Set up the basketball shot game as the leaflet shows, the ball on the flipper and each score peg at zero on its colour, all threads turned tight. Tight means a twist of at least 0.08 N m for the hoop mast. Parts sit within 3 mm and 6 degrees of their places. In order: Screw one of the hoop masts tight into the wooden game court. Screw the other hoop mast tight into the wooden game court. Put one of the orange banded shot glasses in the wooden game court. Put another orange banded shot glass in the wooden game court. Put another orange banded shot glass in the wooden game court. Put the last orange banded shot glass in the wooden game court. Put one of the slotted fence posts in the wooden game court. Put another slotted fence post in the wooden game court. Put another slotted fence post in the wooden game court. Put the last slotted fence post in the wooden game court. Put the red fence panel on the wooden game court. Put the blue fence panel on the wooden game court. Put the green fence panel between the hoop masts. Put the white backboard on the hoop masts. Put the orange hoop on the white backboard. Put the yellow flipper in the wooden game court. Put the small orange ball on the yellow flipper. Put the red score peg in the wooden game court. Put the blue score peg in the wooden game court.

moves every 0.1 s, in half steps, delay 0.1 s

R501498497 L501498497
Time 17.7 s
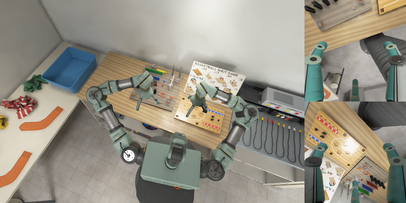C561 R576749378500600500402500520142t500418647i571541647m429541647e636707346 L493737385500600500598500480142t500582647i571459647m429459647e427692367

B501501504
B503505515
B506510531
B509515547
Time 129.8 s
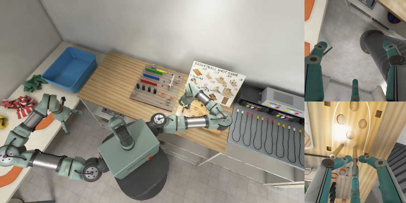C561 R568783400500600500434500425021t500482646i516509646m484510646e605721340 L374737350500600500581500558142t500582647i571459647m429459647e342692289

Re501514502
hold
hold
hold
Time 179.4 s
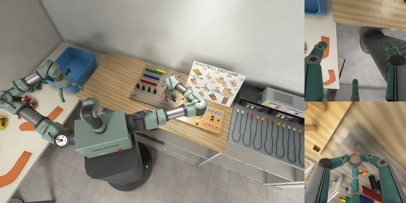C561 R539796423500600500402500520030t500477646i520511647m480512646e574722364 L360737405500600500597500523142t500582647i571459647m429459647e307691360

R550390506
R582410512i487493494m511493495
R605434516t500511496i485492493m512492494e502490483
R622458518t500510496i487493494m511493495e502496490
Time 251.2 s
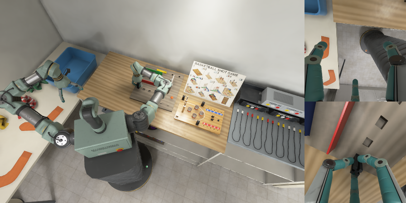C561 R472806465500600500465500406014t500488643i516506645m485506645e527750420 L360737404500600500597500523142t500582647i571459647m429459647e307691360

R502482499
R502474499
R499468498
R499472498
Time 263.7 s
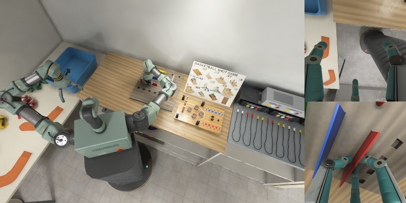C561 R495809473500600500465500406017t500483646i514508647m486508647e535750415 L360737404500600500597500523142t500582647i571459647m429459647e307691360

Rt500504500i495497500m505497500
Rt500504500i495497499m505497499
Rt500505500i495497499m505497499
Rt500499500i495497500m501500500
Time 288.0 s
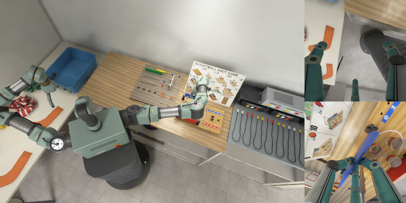C561 R592791422499600506464505407001t500489647i506504646m494504646e567713355 L343737395500600500593500538142t500582647i571459647m429459647e297691343

R496506497499500494500
R495508498498500492500
hold
hold
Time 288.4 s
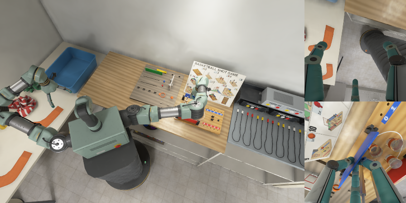C561 R592793422502600505464506407001t500489647i506504646m494504646e566713356 L343737395500600500593500538142t500582647i571459647m429459647e297691343

hold
hold
R499512498
R499528498499500498500
R497544499
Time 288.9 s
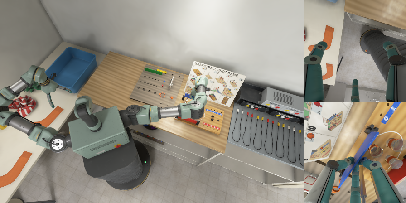C561 R592793422503600505464506407001t500489647i506504646m494504646e566713356 L343737395500600500593500538142t500582647i571459647m429459647e297691343

R498548496e503524514
R496546497501500497500e503526510
R496538497
R497524499
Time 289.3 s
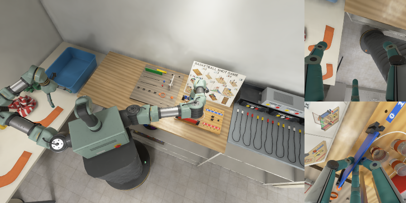C561 R592802422504600504464505407001t500489647i506504646m494504646e567717358 L343737395500600500593500538142t500582647i571459647m429459647e297691344

hold
hold
hold
hold
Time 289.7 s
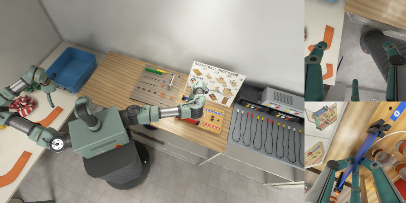C561 R591805422505600505464506407001t500489647i506504646m494504646e567718358 L342737395500600500593500538142t500582647i571459647m429459647e297691343

Rt500508496i490493494m509494494
Rt500503499i496498498m503498498
Rt500499500i501500500m499500500
Rt500498500i502501500m498501500
Rt500497500i503501500m497501500
Rt500496500i504502500m496502500
Rt500490500i512506500m489506500
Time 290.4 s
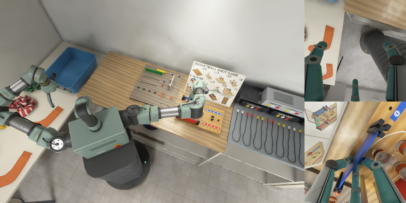C561 R591805422505600505464506407006t500486647i508506646m492506646e567718358 L343737395500600500593500538142t500582647i571459647m429459647e297691344

Rt500493499i510505500m490505500
Ri508503500m493503500
hold
R500496496
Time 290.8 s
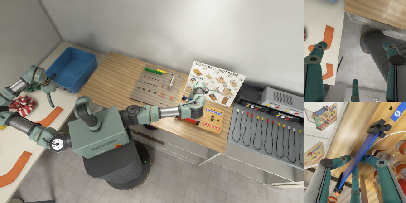C561 R591805422505600505464506407026t500479646i518510646m482510646e567718358 L343737395500600500593500538142t500582647i571459647m429459647e297691343

hold
R500494496
R499478498
R499458498
R497432499
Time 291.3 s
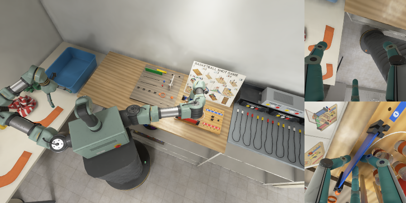C561 R591802422504600505464506407026t500479646i518510646m482510646e567717358 L343737395500600500593500538142t500582647i571459647m429459647e297691343

R492416502
R469418527
R443434554498500501500e497488533
R419460582
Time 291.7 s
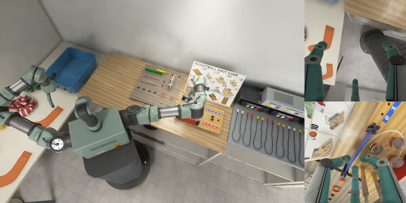C561 R589791424505600505464506407026t500479646i518510646m482510646e566713356 L343737395500600500593500538142t500582647i571459647m429459647e297691343

R408482592
R404494597499500503500
R403498595
R403496595499498503500
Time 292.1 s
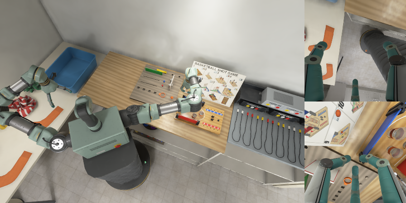C561 R574788440504600504464505407026t500479646i518510646m482510646e565714367 L343737396500600500593500538142t500582647i571459647m429459647e297691344

R403496595
R405496594498500501500
R404496597498500501500
R404498597
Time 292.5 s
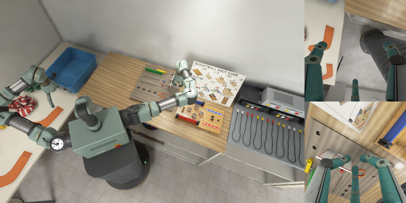C561 R557788456503600503464504407026t500479646i518510646m482510646e562719382 L343737395500600500593500538142t500582647i571459647m429459647e297691343

R404498597
R405496594501500502500
R404496592499500503500e432542607
R403494595e421532608
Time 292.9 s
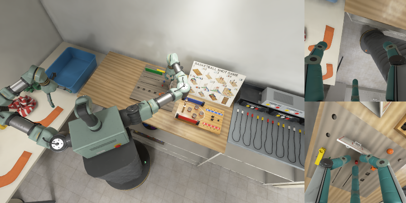C561 R541788473502600502464503407026t500479646i518510646m482510646e554729400 L343737396500600500593500538142t500582647i571459647m429459647e297691343

R403496595e412522608
R404496597500498500500
R403496595
R403496595
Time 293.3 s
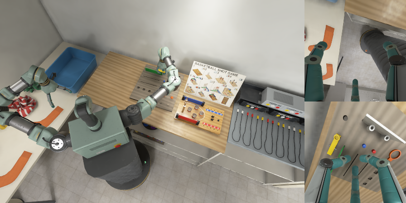C561 R525788489501600501465501406026t500479646i518510646m482510646e540734417 L342737395500600500593500538142t500582647i571459647m429459647e297691343

R407502591500500500500
R425526572
R447550550500500500500
R472558524
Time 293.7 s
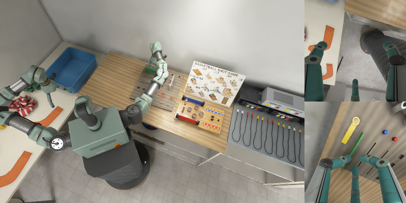C561 R510790504500600500465500406026t500479646i518510646m482510646e520734432 L342737396500600500593500538142t500582647i571459647m429459647e297691343

R488548506
R499528498
R500514496
hold
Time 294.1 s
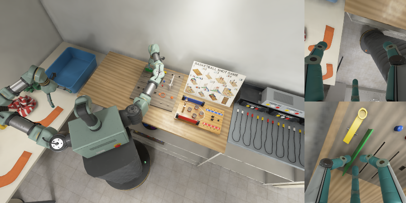C561 R507798506500600500465500406026t500479646i518510646m482510646e514738435 L343737395500600500593500538142t500582647i571459647m429459647e297691343

hold
hold
hold
hold
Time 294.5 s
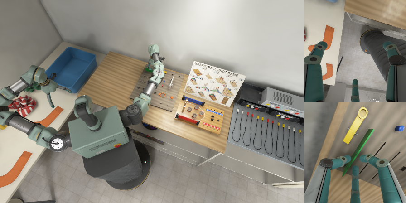C561 R507799506500600500465500406026t500479646i518510646m482510646e513738435 L342737395500600500593500538142t500582647i571459647m429459647e297691343

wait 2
R499496494
hold
R499496494
hold
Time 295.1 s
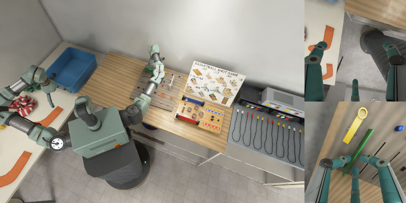C561 R507799506500600500465500406026t500479646i518510646m482510646e514738435 L342737395500600500593500538142t500582647i571459647m429459647e297691343

hold
R499508494
R499522494
R499534494
R498536496
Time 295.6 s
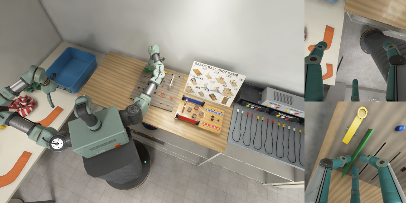C561 R507800506500600500465500406026t500479646i518510646m482510646e514739435 L342737395500600500593500538142t500582647i571459647m429459647e297691343

R498526496
hold
hold
hold
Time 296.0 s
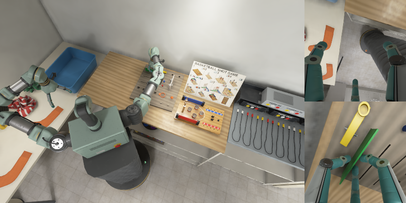C561 R507806506500600500465500406026t500479646i518510646m482510646e513742435 L342737395500600500593500538142t500582647i571459647m429459647e297691343

Rt500503500i497498500m503498500
Rt500504500i496498500m504498500
Rm504498500
Rt500504500i496498500m504497500
Rt500504500i496498500m504497500
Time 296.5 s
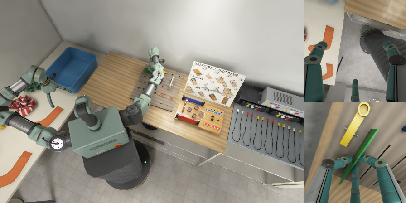C561 R507806506500600500465500406018t500482646i515509646m486509647e513742435 L342737395500600500593500538142t500582647i571459647m429459647e297691343

R497496495t500504500i496498500m504497500
Rt500504500i496498500m505498500
Rt500504500i496498500m505498500
Rt500504500i496498500m505497500
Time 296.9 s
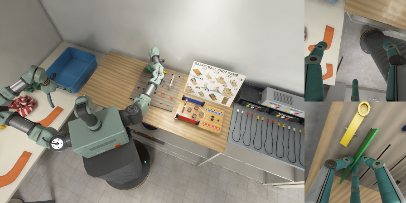C561 R507806506500600500465500406008t500487646i510506647m491506647e513742435 L342737395500600500593500538142t500582647i571459647m429459647e297691343

Rt500499500i496497500m501499499
Ri496497500
Ri495497500m499500499
Rt500503499i497498498m503498499
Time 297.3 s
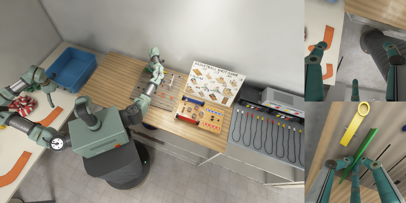C561 R507806506500600500465500406005t500486647i507504647m492505646e513742435 L342737395500600500593500538142t500582647i571459647m429459647e297691343

Rt500508497i493496495m508495496
Rt500512495i489493492m514492493
Rt500512494i488492491m514492491
Rm513492492
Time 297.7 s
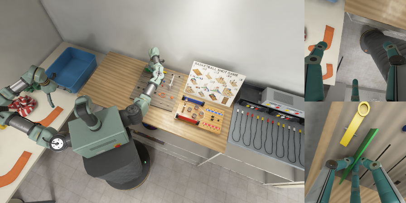C561 R507806506500600500465500406001t500489646i506504646m494504646e513742435 L342737395500600500593500538142t500582647i571459647m429459647e297691343

Rt500510495
R500494496
R500486496
R500478496
R498470496
R498468496
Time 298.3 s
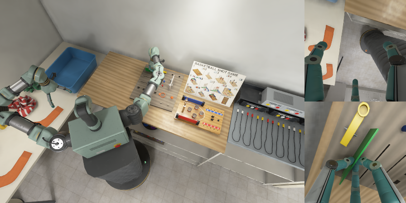C561 R507805506500600500465500406001t500489646i506504646m494504646e513742435 L342737395500600500593500538142t500582647i571459647m429459647e297691343

R498474496i488492492
hold
hold
hold
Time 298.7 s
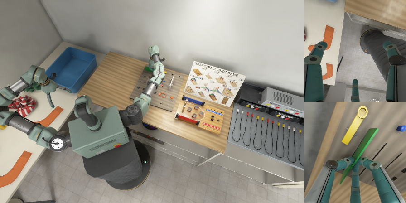C561 R507801506500600500465500406001t500489646i506504646m494504646e514740435 L342737395500600500593500538142t500582647i571459647m429459647e297691343

R497478495
R499456494
R503426487
R510408477500502500500
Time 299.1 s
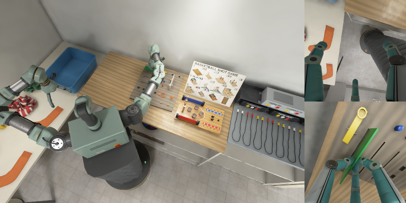C561 R507797506500600500465500406001t500489646i506504646m494504646e514738435 L342737396500600500593500538142t500582647i571459647m429459647e297691343

R518412461500508500500
R526430446500518500500
R532456436498530501500
R535474428498540501500
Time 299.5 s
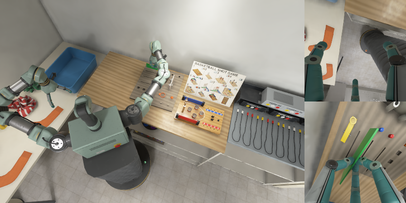C561 R511784500501600501459501409001t500489646i506504646m494504646e523732431 L342737395500600500593500538142t500582647i571459647m429459647e297691343

R541484418498546501500
R547488408500546500500
R552488401500546500500
R553486398500546500500
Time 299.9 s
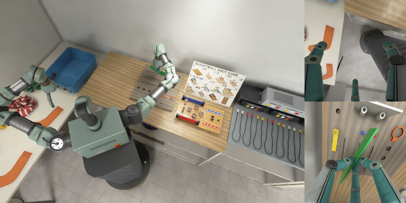C561 R519781484501600500435501424001t500489646i506504646m494504646e541732417 L343737396500600500593500538142t500582647i571459647m429459647e297691343

R553486398500546500500
R553486398497546499500
R553488398497546499500
R553488398498548501500
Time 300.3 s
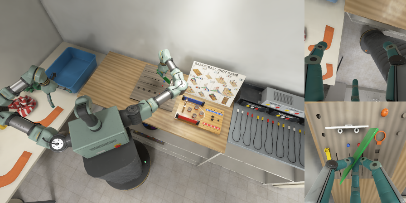C561 R528780470501600500419501442001t500489646i506504646m494504646e550730406 L343737395500600500593500538142t500582647i571459647m429459647e297691343

R553488398500548500500
R553488398500548500500
R553486398500546500500
R553486398500546500500
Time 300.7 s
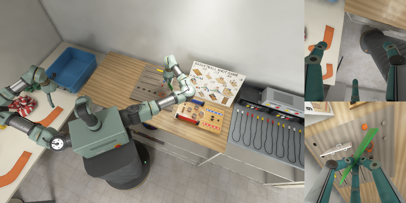C561 R539778451501600500405501470001t500489646i506504646m494504646e562720385 L343737395500600500593500538142t500582647i571459647m429459647e297691343

R552486399500546500500
R552488399499546498500
R552488399499546498500
R553488398499546498500
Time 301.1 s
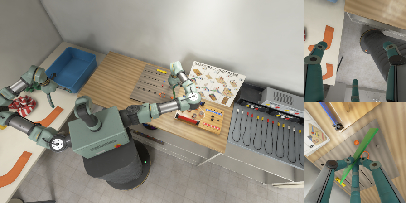C561 R547777437502600500400502493001t500489646i506504646m494504646e565715371 L343737395500600500593500538142t500582647i571459647m429459647e297691343

R553488398500546500500
R552488401500546500500e500486399
R545490409500546500500
R539496423500544500500
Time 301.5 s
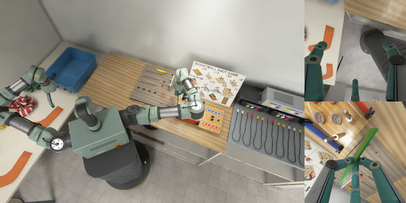C561 R557775418502600499403502524001t500489646i506504646m494504646e566710349 L343737395500600500593500538142t500582647i571459647m429459647e297692344

R531522439500532500500
R525546453499518498500
R514556470
R507546483
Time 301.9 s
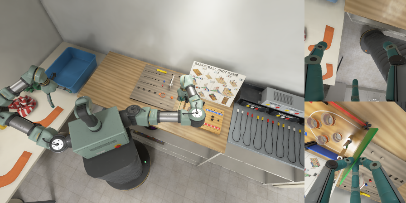C561 R562781410502600499407502538001t500489646i506504646m494504646e565711341 L343737395500600500593500538142t500582647i571459647m429459647e297691344

R501528493
R498514496
hold
hold
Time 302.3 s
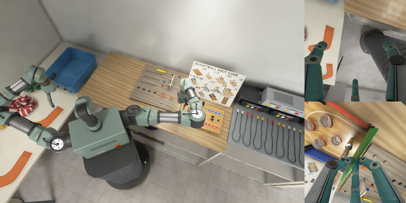C561 R562785409502600499407503537001t500489646i506504646m494504646e566713341 L343737395500600500593500538142t500582647i571459647m429459647e297691344

hold
hold
hold
R499496498
R498496501
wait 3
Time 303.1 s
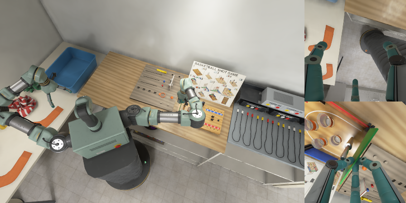C561 R562785410502600499407503537001t500489646i506504646m494504646e566713342 L343737395500600500593500538142t500582647i571459647m429459647e297691344

hold
R499498498498500501500
R499500498
R499500498496500502500
R499500498496502502500
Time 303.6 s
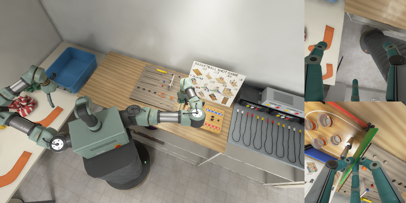C561 R562786410502600498407503537001t500489646i506504646m494504646e566713342 L343737395500600500593500538142t500582647i571459647m429459647e297691344

hold
R499502498
R499504498
R499508498
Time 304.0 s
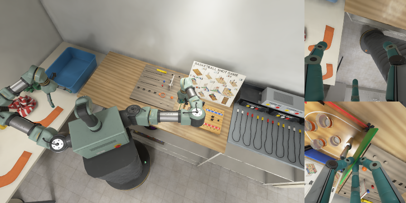C561 R562787410501600496408503538001t500489646i506504646m494504646e566713343 L343737395500600500593500538142t500582647i571459647m429459647e297691344

R499508498e503514505
R500506500
R501502502
R501500502
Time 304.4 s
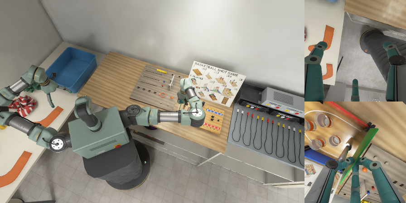C561 R562788410501600496408502538001t500489646i506504646m494504646e566714343 L343737395500600500593500538142t500582647i571459647m429459647e297691344

R499502498502500499500
R497506495505500497500
R496508493507500496500
R496506493
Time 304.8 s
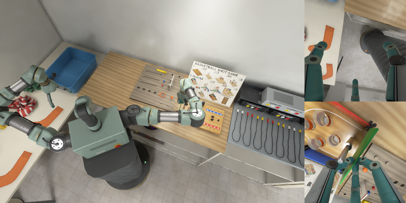C561 R562789410502600498408503538001t500489646i506504646m494504646e566715343 L343737395500600500593500538142t500582647i571459647m429459647e297691344

hold
R498498496
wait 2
R498502496500500496500
R496506497499500489500
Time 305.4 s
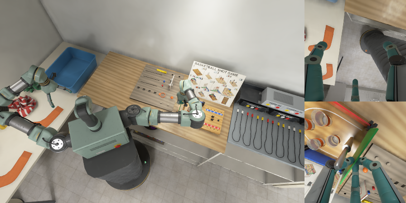C561 R562790410503600499408503538001t500489646i506504646m494504646e566716342 L343737395500600500593500538142t500582647i571459647m429459647e297691344

R495514496495500482500
R496518497492500480500
R496522497491500478500
R497524499492500480500
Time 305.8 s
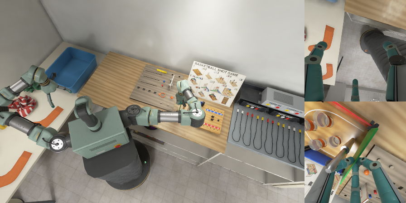C561 R562792410511599497408511538001t500489646i506504646m494504646e566715344 L343737395500600500593500538142t500582647i571459647m429459647e297691344

R496526500494500483500
R496528497496500488500
R498526496
R500524496
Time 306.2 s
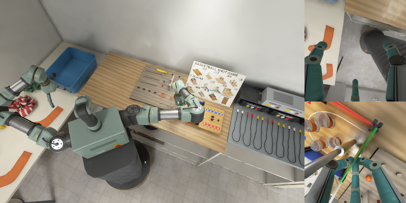C561 R562798410521597493410522537001t500488646i506504646m494504646e567715351 L342737395500600500593500538142t500582647i571459647m429459647e297691344

R501520497
R499516498
R499510498
hold
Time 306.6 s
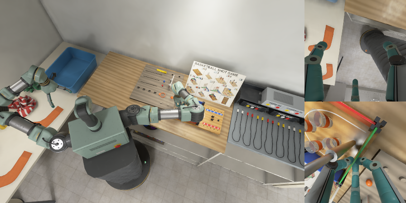C561 R562801410522597493410523537001t500488646i506504646m494504646e567716352 L343737395500600500593500538142t500582647i571459647m429459647e297691344

hold
hold
Rt500508496i491494494m509494494
Rt500503499i497498498m503498498
Rt500499500i501500500m499500500
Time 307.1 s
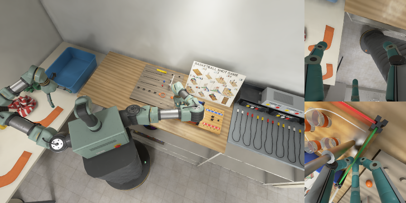C561 R562802410522597493410523537001t500488647i506504646m494504646e567716352 L342737395500600500593500538142t500582647i571459647m429459647e297691344

Rt500498500i502501500m498501500
Rt500497500i503502500m497502500
Rt500496500i504502500m496502500
Rt500493499i508504500m492504500
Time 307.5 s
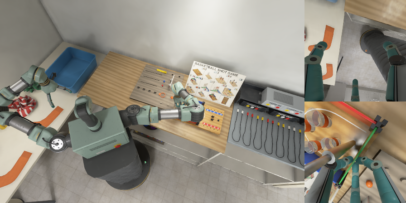C561 R562802410522597493410523537008t500484647i509506646m491506646e567716352 L343737395500600500593500538142t500582647i571459647m429459647e297691344

Rt500496499
Rt500499500m494503501
hold
hold
